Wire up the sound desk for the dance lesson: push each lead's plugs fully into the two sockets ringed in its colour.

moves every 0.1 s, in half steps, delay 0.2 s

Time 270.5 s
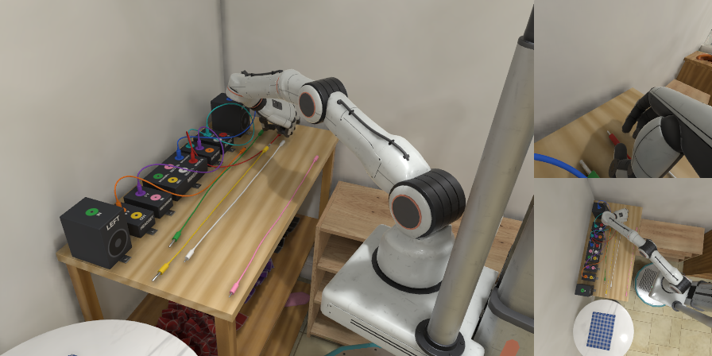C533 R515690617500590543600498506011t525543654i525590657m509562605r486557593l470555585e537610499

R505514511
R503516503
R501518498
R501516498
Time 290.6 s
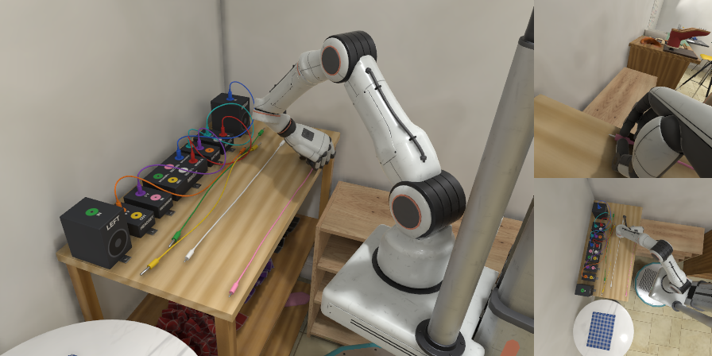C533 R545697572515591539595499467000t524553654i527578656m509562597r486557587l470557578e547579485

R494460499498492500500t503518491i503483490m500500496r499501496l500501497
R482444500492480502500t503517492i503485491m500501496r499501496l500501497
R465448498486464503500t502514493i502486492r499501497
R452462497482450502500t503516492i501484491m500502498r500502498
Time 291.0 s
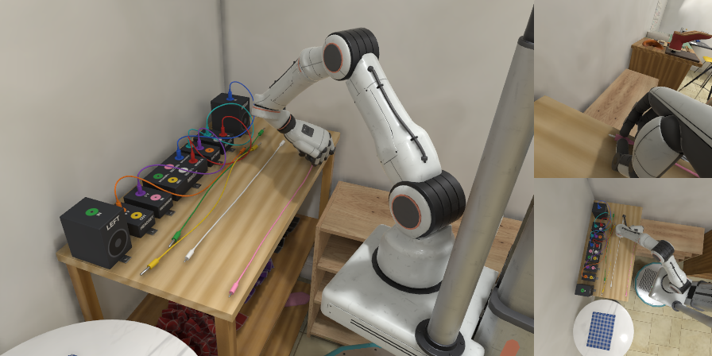C533 R544692572513591539596499472000t524553654i529578656m509562592r486558582l470559574e548577483

R445468494480442503500t504518491i504483490l500500499
R444470490480438501500t504519490i504482489m500501499r500502499
R442472489482436500500
R442474489484436502500
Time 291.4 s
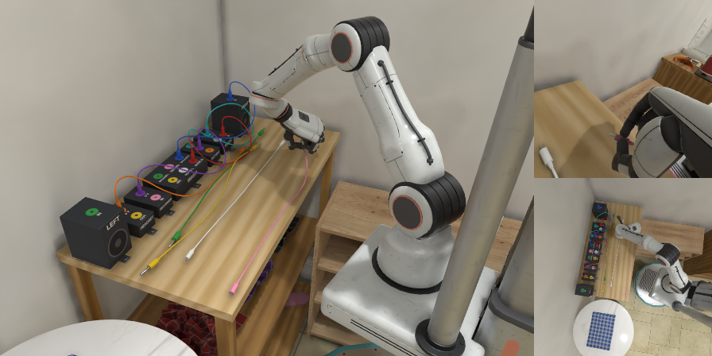C533 R533685571498596527599499510000t524553654i526578656m509564589r486560579l469559572e550569476

R444474488486438501500
R443472487488436501500
R442472487490436500500
R442472487492436500500
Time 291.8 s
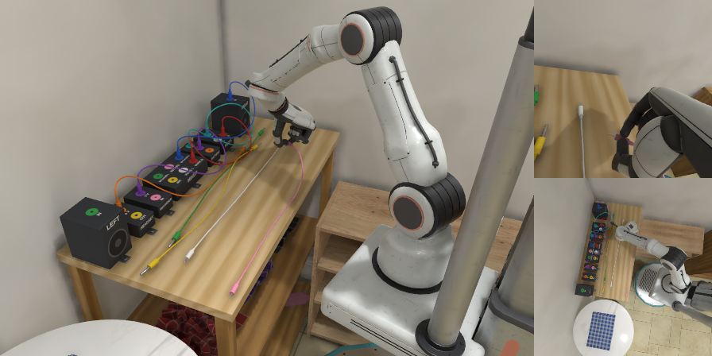C533 R519680568490599512583502555000t524553654i526578656m509564589r486561579l469559572e554563469

R442472487493436497500
R441474485495436497500
R439474484498436499500
R440474481501436498500
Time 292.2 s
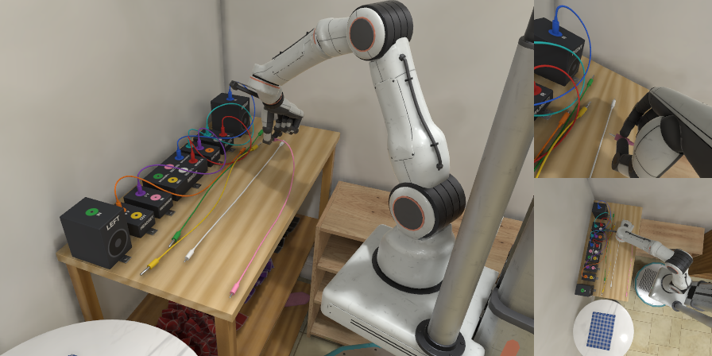C533 R506674564490599500548505588000t524553654i526578656m509564589r486561579l469559572e557559463

R438474480505436497500
R438476480507438496500
R440476481511440493500
R443478483515440494500
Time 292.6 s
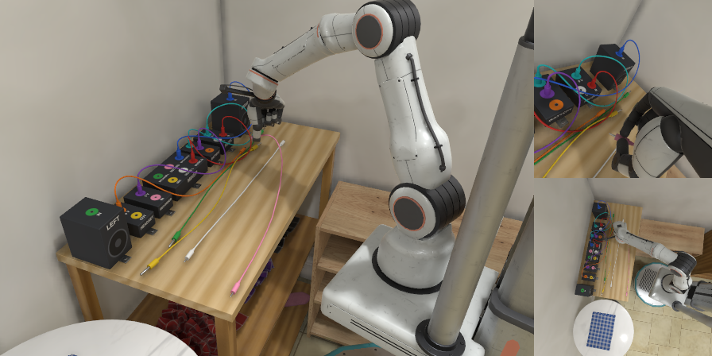C533 R493669560495600497502503600000t524553654i526578656m509564589r486561579l469559572e559556459

R443480485518442496500
R443482487521442495500
R445482484525444494500
R447484484526446496500
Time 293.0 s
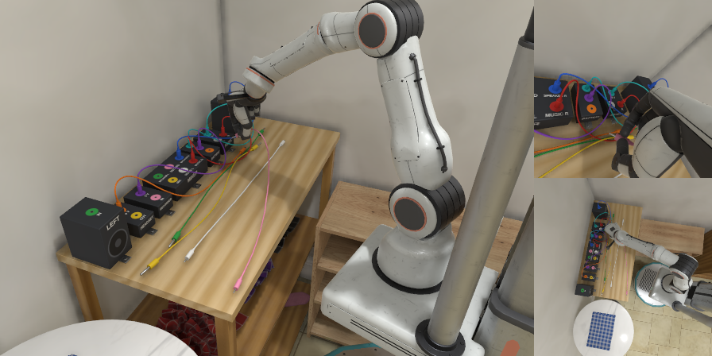C533 R480665557501600508458493590000t524553654i526578656m509564589r486561579l469559572e559555456

R447486484528446496500
R447488484530446497500
R448490481530448497500
R450492481531450499500
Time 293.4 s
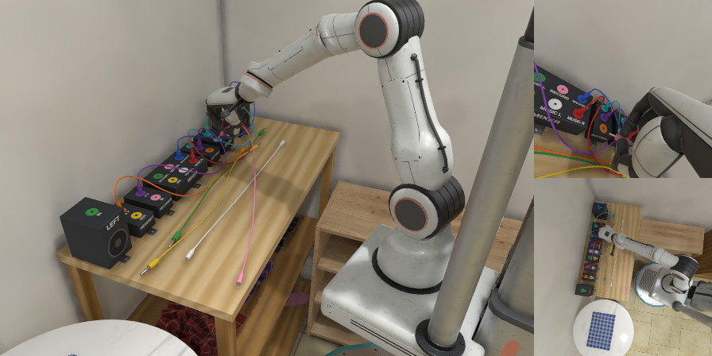C533 R468662555499596529424480562000t524553654i526578656m509564589r486561579l469559572e559554455

R452496478533450499500
R452500478534450498500
R452502478534452498500
R449504477536454498500
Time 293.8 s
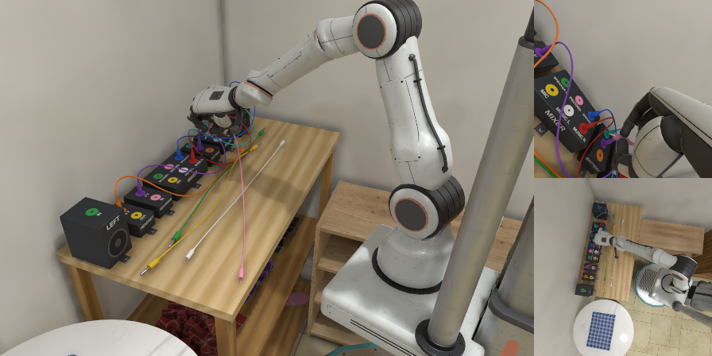C533 R456659552487586549407472523000t524553654i526578656m509564589r486561579l469559572e558555455

R447508477538456497500
R446512478540458497500
R444514480542462496500
R446518482542466496500
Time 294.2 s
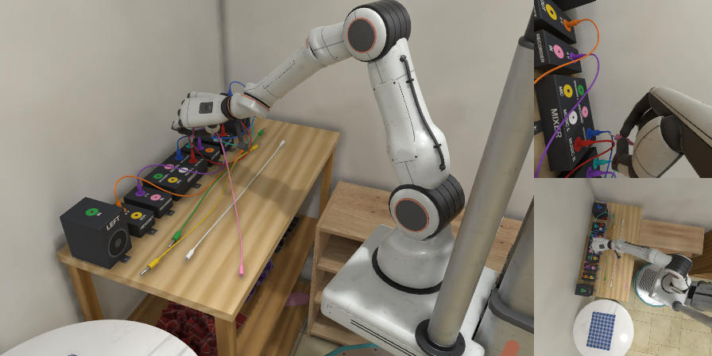C533 R444660548470570565405475482000t524553654i526578656m509564589r486561579l469559572e554557458

R450520481540470495500
R458520485534476496500
R462520486530480497500
R471524488526484498500
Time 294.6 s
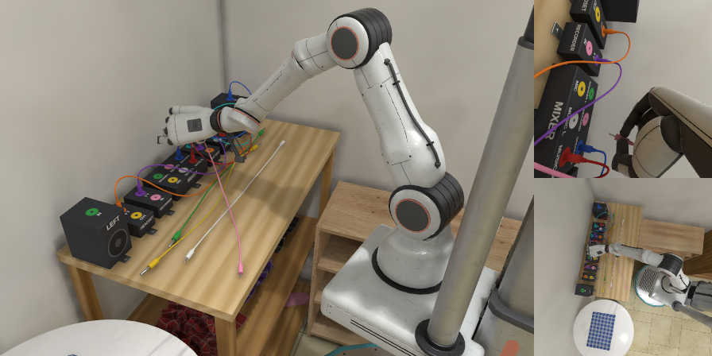C533 R431662545455550575412489454000t524553654i526578656m509564589r486561579l469559572e547562462

R480528492520488499500
R488522494512492499500
R495510497t503518490i503484490
Rt502513493i502487493m500500499r499501499
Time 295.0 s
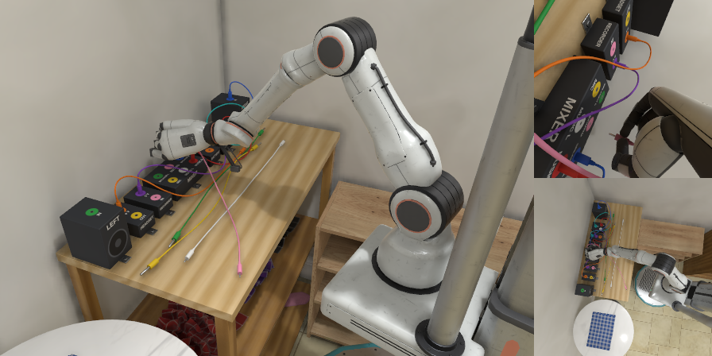C533 R425667543448537577417500444000t524553654i526578656m509564589r486561579l469559572e541567465

Rt501509495i499491495m500501498r499502498l500501499
Rt501509496i497491495m500500499r500501499
Rl501500500
Rm500499501r500500501
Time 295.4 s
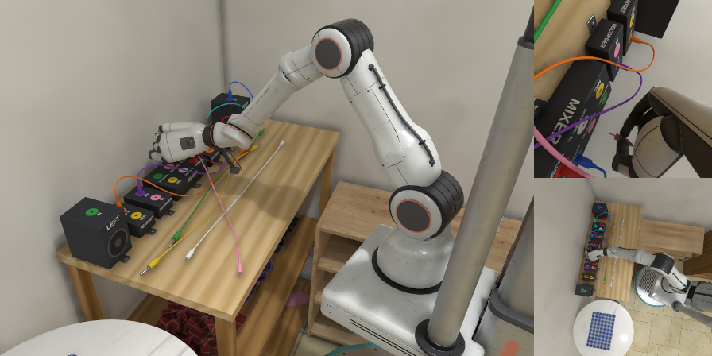C533 R424668543448536577417500444000t524553654i526578657m509565587r485562578l468560571e540568466

R504498501
hold
hold
hold
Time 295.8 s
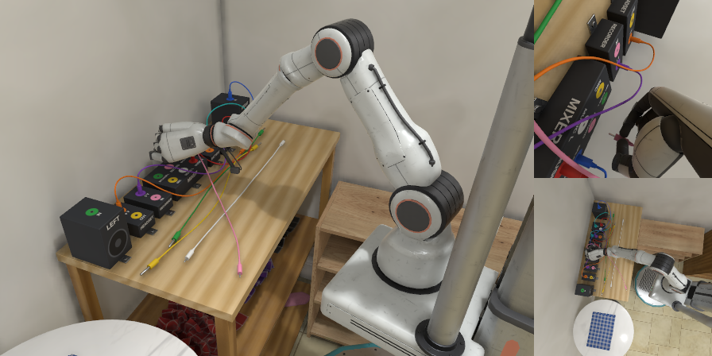C533 R424668543448536577417500444000t524553654i527578657m509564588r486562579l469560572e540568466

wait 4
R501510498
R503522495
R503528495
R501526498500500502500
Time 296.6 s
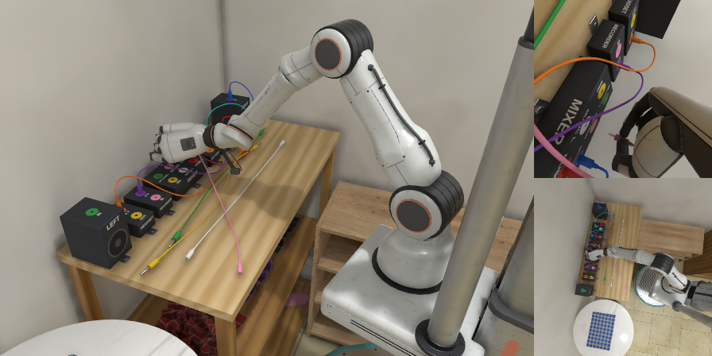C533 R424671543448536577417500444000t524553654i527578657m509564588r486562579l469560572e539569466

R501520498
R501516498
R502510500
R502506500
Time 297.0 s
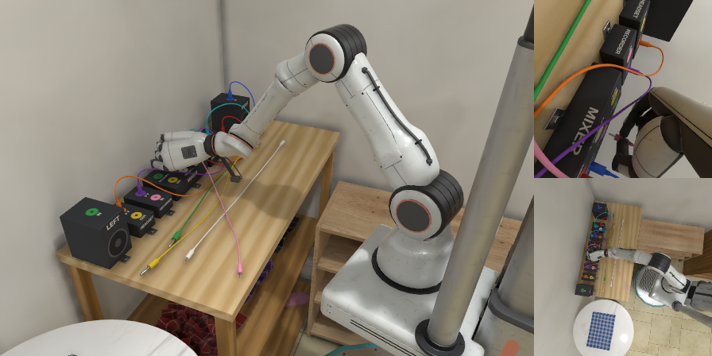C533 R424676542447536577417500444000t524553654i527578657m509564588r486562579l469560572e537572468

R502506500
R502506500
R502506500
hold
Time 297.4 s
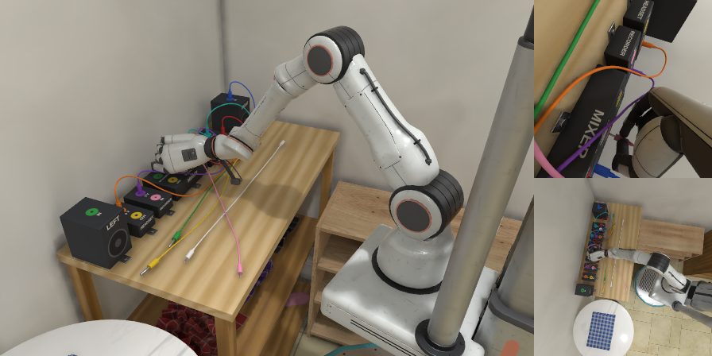C533 R424678542447536577417500444000t524553654i527578657m509564588r486562579l469560572e537573469

hold
R504500499i501490495
hold
Rt502512495i502488494m500500501
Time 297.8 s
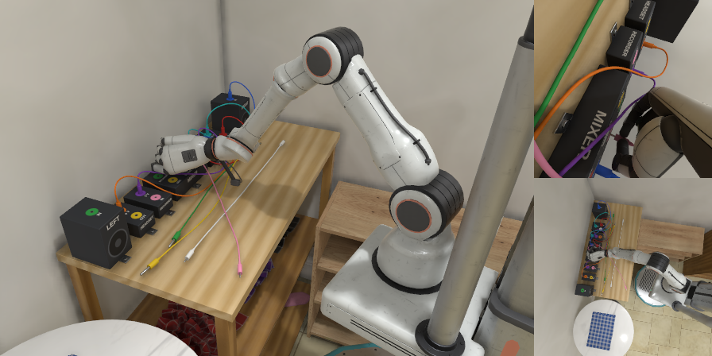C533 R424678542447536577417500444000t524553654i527578657m509564588r486562579l469560572e536573469

Rt503514494i503486493
Rt504518491i504482490l501500501
R503502497t505525486i505476484r500499500
R505504495t505528483i506473481
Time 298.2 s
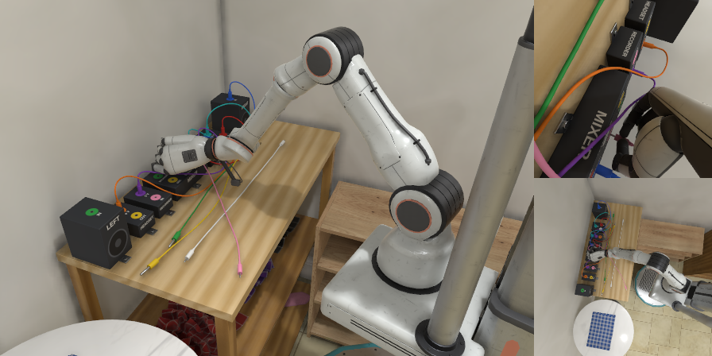C533 R424678542447536577417500444000t524553655i527578657m509564589r486562579l469560572e536573469

R505506495t505526485i506475483
R505510497t505529483i506473481
R506512499r500501500
R506516499
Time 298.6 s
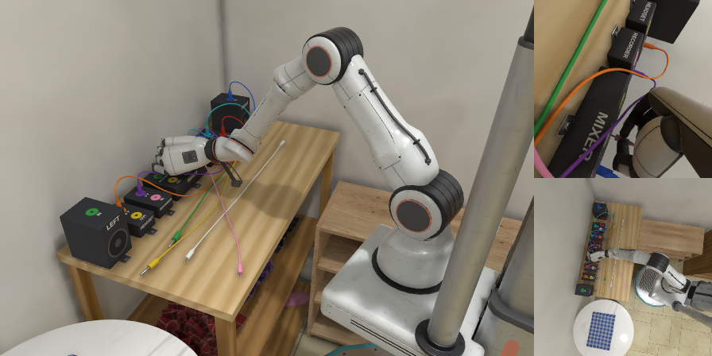C533 R425679542447536577417500444000t523553655i526578657m509564589r486561579l469560572e536573469

R504516499
R503520497
R505526497
R506528499
